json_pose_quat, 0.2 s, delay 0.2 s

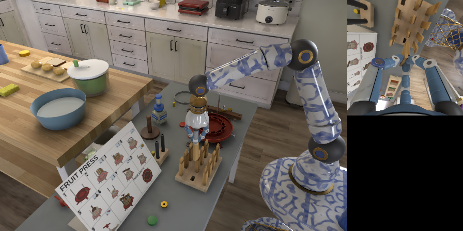R 502 110 1026, 0 0 -100, -98 19 0, 3, tips 0 -13 146, 6 6 144, -6 6 144. Base. Camera 234 786 1703, 38 -70 -61, -88 -47 -1
{"arm": {"position": [0.502, 0.110, 1.026], "rotation": [0.000, 0.637, -0.771, 0.001], "gripper": 0.003, "thumb": [0.000, -0.013, 0.146], "index": [0.006, 0.006, 0.144], "middle": [-0.006, 0.006, 0.144]}, "base": [0.000, 0.000, 0.000]}

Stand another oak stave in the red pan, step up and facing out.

{"arm": {"position": [0.546, 0.030, 1.051], "rotation": [0.006, 0.302, -0.953, -0.003], "gripper": 0.000, "thumb": [0.000, 0.002, 0.138], "index": [-0.006, -0.004, 0.135], "middle": [0.006, -0.004, 0.135]}}
